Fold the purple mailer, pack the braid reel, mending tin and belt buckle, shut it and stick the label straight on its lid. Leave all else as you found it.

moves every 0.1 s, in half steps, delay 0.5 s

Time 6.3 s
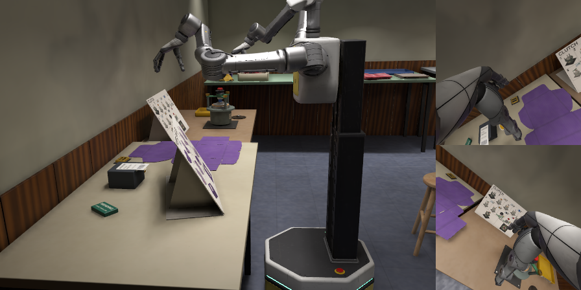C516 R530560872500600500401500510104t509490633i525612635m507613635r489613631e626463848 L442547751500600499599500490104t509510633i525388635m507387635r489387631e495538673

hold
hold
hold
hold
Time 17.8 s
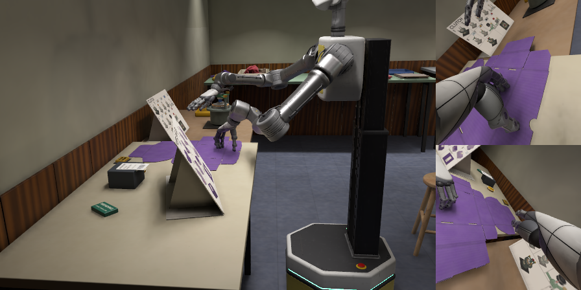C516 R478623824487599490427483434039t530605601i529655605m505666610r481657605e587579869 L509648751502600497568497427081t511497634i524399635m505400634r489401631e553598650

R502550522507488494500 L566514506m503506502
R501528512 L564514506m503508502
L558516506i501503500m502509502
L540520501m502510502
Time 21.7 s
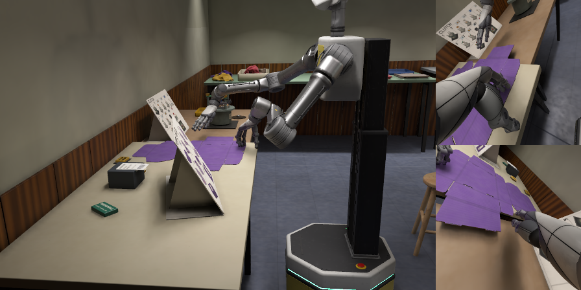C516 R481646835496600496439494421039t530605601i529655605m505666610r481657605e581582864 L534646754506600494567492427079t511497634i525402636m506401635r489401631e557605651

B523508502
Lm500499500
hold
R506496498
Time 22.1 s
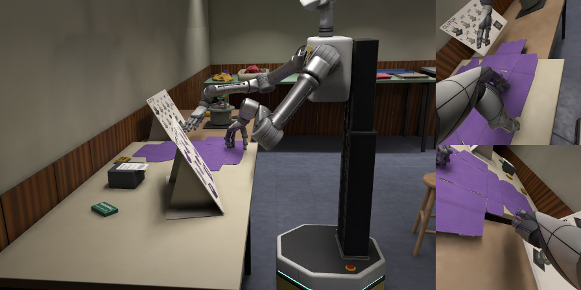C516 R462647830497600496440495420039t530605601i529655605m505666610r481657605e563582860 L516647750507600495568492427079t511497634i525402636m506402635r489401631e542605647

hold
hold
hold
hold
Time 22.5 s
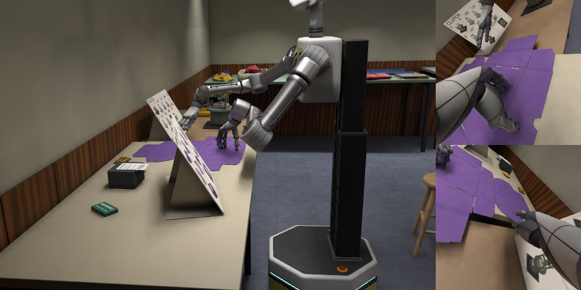C516 R457646828497600496440495420039t530605601i529655605m505666610r481657605e558582859 L511646748506600495568492427079t511497634i525402636m506401635r489401631e536605645

hold
hold
L501498498
L501500498
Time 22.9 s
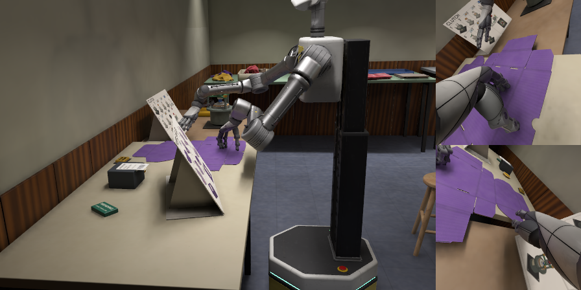C516 R457646828497600496440495420039t530605601i529655605m505666610r481657605e557582859 L511647749507600495568492427079t511497634i525402636m506401635r489401631e536605645

R505506494 L506510498503502503500
R512518492500502500500 L515526500506506507500
R517526489500504500500 L518526499504506507500
R517528489500506500500 L516524497
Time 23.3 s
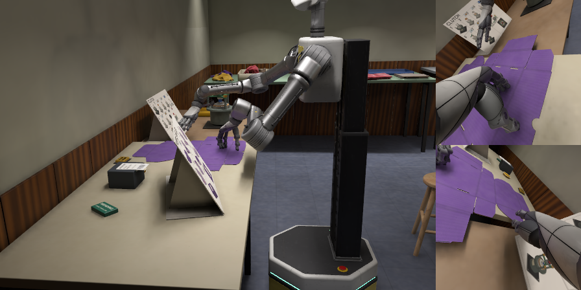C516 R457646828497600496440495420039t530605601i529655605m505666610r481657605e557582859 L511647749506600495568492427079t511497634i525402636m506401635r489401631e536605645

R510522493 Lm502501501
Li503502500
R500500500 Li503502500m502502502
Li503502500
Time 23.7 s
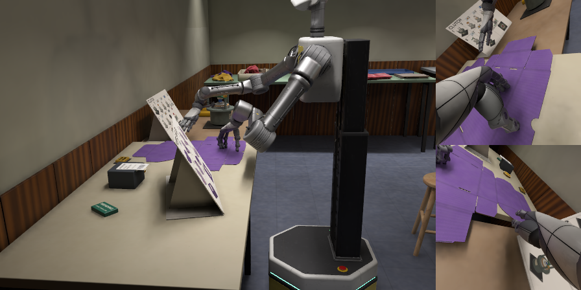C516 R459649827497600496439495421039t530605601i529655605m505666610r481657605e559584858 L512648749501600499567498425080t511497634i523400635m505400634r489401631e539607643

Lt500499500i503503501m503502503
hold
hold
L508520498496502493500m503501502
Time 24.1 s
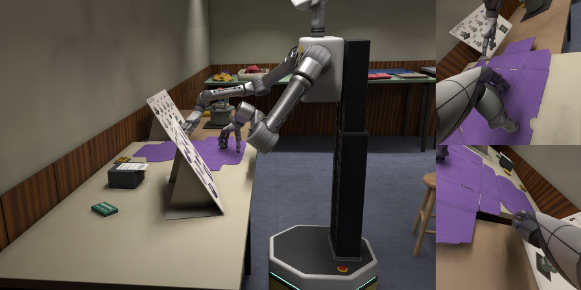C516 R460652826497600496438495422039t530605601i529655605m505666610r481657605e560586858 L512648749499600500567500426081t511498634i525400635m505401634r489401631e540608643

Li500502500
hold
R500498500
Lm504500502
R500502500 Li499501500
R499518498
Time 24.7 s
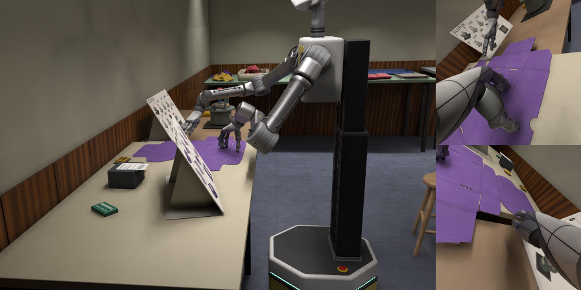C516 R460652826497600496438495422039t530605601i529655605m505666610r481657605e560586858 L512648749499600500567501426079t511497634i526402636m506402635r489401631e541608643

R498534499
R497542497 Li499501500
R496536493
R494522481 Li498501500
R495504476 Lm504500503
R499488482 Li499500500
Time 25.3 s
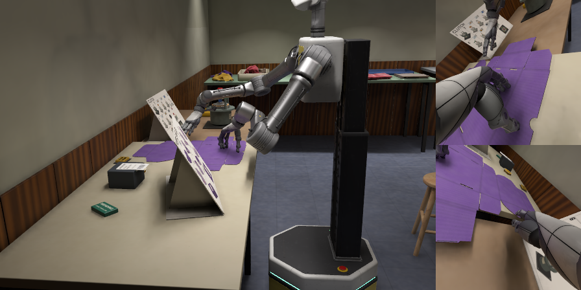C516 R459656826497600496438495422039t530605601i529655605m505666610r481657605e559587856 L512648749499600500567501426079t511497634i526402635m506401635r489401631e540608643

R502478491
R500476494i501501498
R500478492i502501498 Li501499500m504499502
R498484486
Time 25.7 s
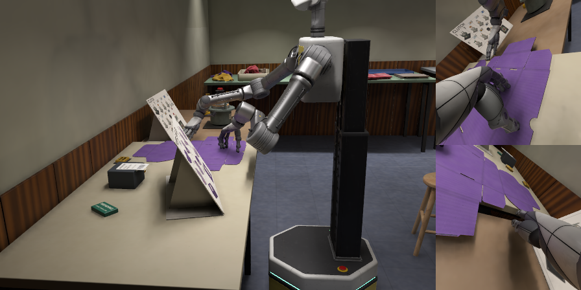C516 R458661823497600496438495422039t530605601i529655605m505666610r481657605e557590853 L512648749499600500567501426079t511497634i524402635m506401635r489401631e541608643

R498490480m501503497 Lm505499502
R495494470
R495496462i499500500m502504496 Lm503498502
R494498458
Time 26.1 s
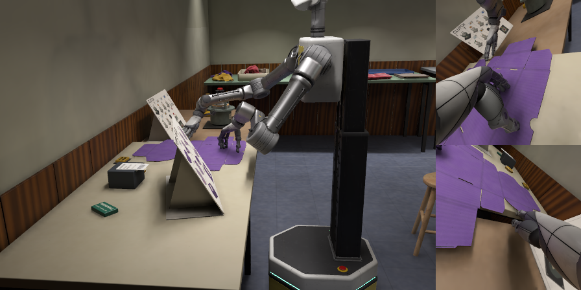C516 R458658822497600496438495422038t530605601i529655605m504664612r481657605e558589854 L512648749499600500567501426078t511497634i524402635m506402635r489401631e541608643

R494498460i500500501m502503496 Lm502495503
R496496466m502502498 Lm501493503
R495496474499498502500i501501499m502502497 Lm501492503
R489500483493496506500m502503496 Lm501490503
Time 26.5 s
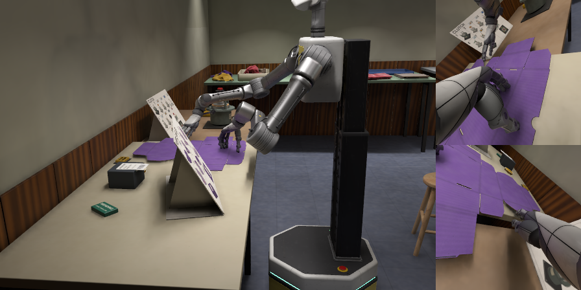C516 R457656817497600496437495422038t530605601i529654605m504664612r481657605e557589853 L512648749499600500567501426078t511497634i525402635m508404635r489401631e541608643

R481504491488494510500m502502497 Lm500489502
R476506495486494510500i500502498m501503495 Lm500489502
R478502496486494510500i500502498 Lm499490502
R488484495483492513500
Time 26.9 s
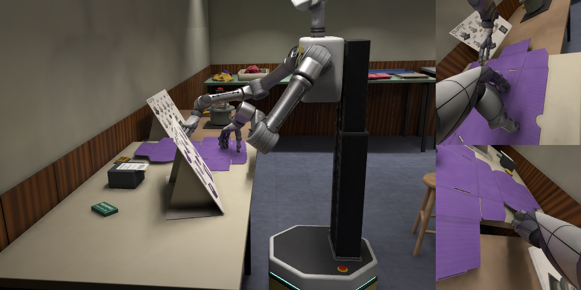C516 R456656811497600496437495422039t530605601i528654606m504666611r481657605e555590851 L513648749499600500566500425076t511497634i525402635m508407635r489401631e540608643

R497466497481490514500i499502497m499502498 Lm499492502
R508452500484488511500m499502498
R510454499490490507500m499502498e503486518
R508470500m500502498 Lt500501500
